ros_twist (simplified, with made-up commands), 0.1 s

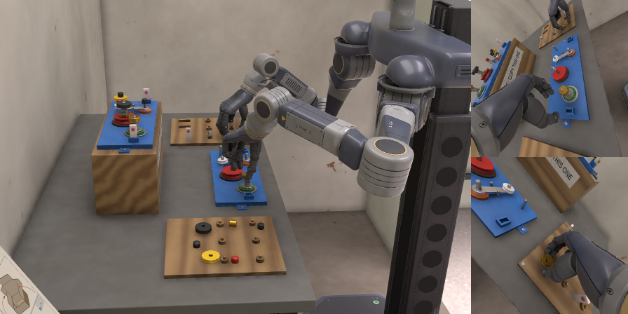R 432 -273 16, 0 0 -100, 94 33 0, 27, tips 15 25 124, 23 67 125, 6 68 125, -10 40 67, -22 39 60. L 443 137 79, 8 1 -100, -44 90 -2, 40, tips 15 -19 124, 24 -75 125, 6 -74 125, -10 -40 66, -22 -39 59. Base. Camera 588 1461 693, -9 -91 -40, -100 9 2

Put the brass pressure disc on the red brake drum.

right_twist: {linear: {x: -0.001, y: 0.003, z: 0.001}, angular: {x: 0.00, y: 0.00, z: 0.00}}
right_gripper: {position: 0.025}
right_thumb: {thumb_x: 0.000, thumb_y: 0.034, thumb_z: -0.004}
right_index: {index_x: 0.000, index_y: 0.000, index_z: 0.000}
right_middle: {middle_x: 0.000, middle_y: -0.009, middle_z: 0.001}
right_ring: {ring_x: 0.000, ring_y: 0.000, ring_z: 0.000}
right_little: {little_x: 0.000, little_y: 0.000, little_z: 0.000}
left_twist: {linear: {x: 0.016, y: 0.045, z: 0.003}, angular: {x: 0.09, y: -0.51, z: -0.34}}
left_gripper: {position: 0.040}
left_thumb: {thumb_x: 0.000, thumb_y: 0.000, thumb_z: 0.000}
left_index: {index_x: 0.000, index_y: 0.000, index_z: 0.000}
left_middle: {middle_x: 0.000, middle_y: 0.000, middle_z: 0.000}
left_ring: {ring_x: 0.000, ring_y: 0.000, ring_z: 0.000}
left_little: {little_x: 0.000, little_y: 0.000, little_z: 0.000}
cmd_vel: {linear: {x: 0.000, y: 0.000}, angular: {z: 0.00}}
